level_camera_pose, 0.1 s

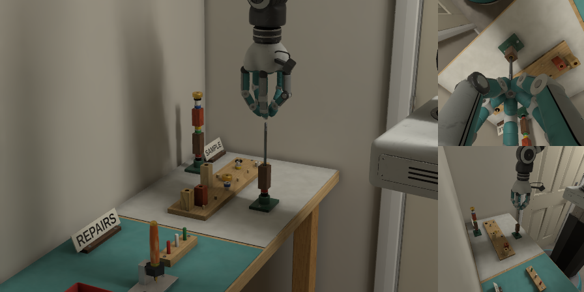R 100 455 1511, 0 100 0, -87 0 50, 10, tips 0 -13 146, 11 -4 146, 8 10 146, -8 11 146, -13 -4 146. Camera 683, 0 34 94, 100 0 0
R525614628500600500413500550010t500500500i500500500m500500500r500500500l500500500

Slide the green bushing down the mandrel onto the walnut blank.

R525615628500600500413500550000t500512493i483506489m487487489r512484487l518505488
